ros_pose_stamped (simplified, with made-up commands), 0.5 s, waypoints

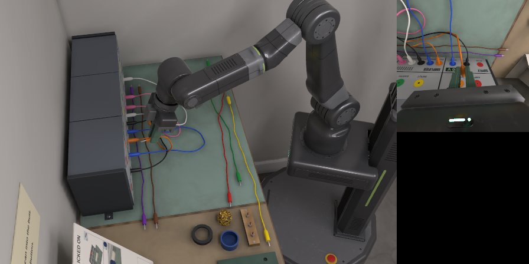R 574 321 160, 29 18 -94, -51 86 0, 11. Base. Camera 263 1071 1130, 15 -63 -77, -97 -22 -1
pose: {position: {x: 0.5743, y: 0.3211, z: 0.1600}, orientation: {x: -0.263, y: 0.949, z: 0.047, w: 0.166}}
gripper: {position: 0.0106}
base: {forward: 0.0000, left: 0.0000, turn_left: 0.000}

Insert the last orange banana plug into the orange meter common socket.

pose: {position: {x: 0.6078, y: 0.3297, z: 0.1486}, orientation: {x: -0.189, y: 0.967, z: 0.032, w: 0.168}}
gripper: {position: 0.0000}
base: {forward: 0.0001, left: 0.0000, turn_left: 0.000}
